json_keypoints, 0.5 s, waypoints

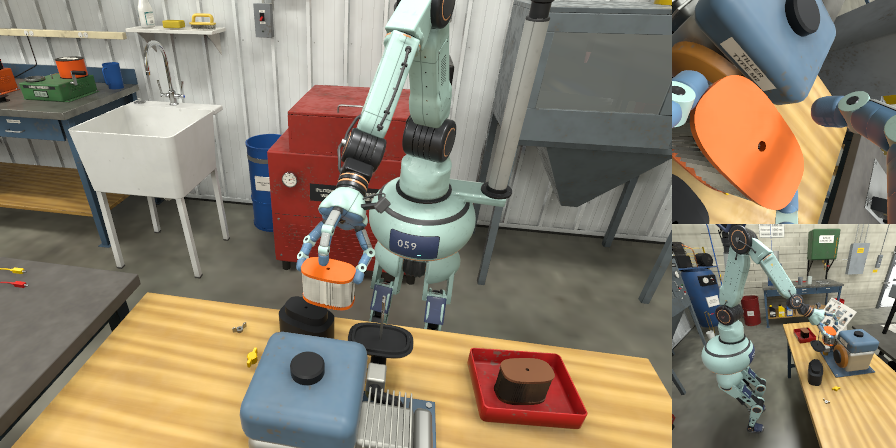R 557 -105 295, 82 -3 -57, 25 -88 41, 86, tips 0 -60 146, 25 14 144, -54 34 146. Base. Camera 1132 89 740, -82 -26 -51, -30 95 1
{"arm": {"points": [458.6, -101.4, 363.3, 543.9, -59.0, 273.2, 570.5, -151.4, 316.6], "thumb": [0.0, -60.3, 146.2], "index": [24.5, 13.9, 143.6], "middle": [-53.9, 34.1, 146.5]}, "base": [0.0, 0.0, 0.000]}

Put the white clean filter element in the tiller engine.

{"arm": {"points": [431.1, -17.6, 380.8, 515.1, 31.0, 297.0, 547.8, -44.2, 334.9], "thumb": [0.0, -46.0, 145.8], "index": [23.9, 14.1, 143.0], "middle": [-39.9, 14.8, 146.4]}, "base": [0.1, 0.0, 0.000]}
